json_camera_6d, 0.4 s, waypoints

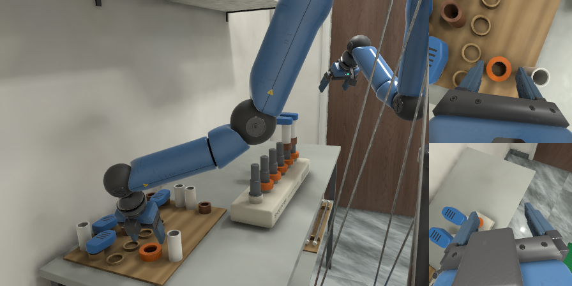R 483 -227 1388, -10 50 86, 98 -9 17, 94. L -176 248 909, 15 74 66, 97 1 -23, 65. Base. Camera 542, -5 -96 -27
{"right": {"position": [0.483, -0.227, 1.388], "rotation": [-0.169, -0.859, 0.483, 0.980, -0.095, 0.174], "gripper": 0.094}, "left": {"position": [-0.176, 0.248, 0.909], "rotation": [0.178, -0.676, 0.715, 0.973, 0.014, -0.229], "gripper": 0.065}, "base": [0.000, 0.000, 0.000]}

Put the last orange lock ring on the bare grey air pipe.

{"right": {"position": [0.483, -0.227, 1.388], "rotation": [-0.169, -0.859, 0.483, 0.980, -0.095, 0.174], "gripper": 0.094}, "left": {"position": [-0.176, 0.288, 0.920], "rotation": [0.177, -0.676, 0.715, 0.973, 0.013, -0.229], "gripper": 0.065}, "base": [0.000, 0.000, 0.000]}
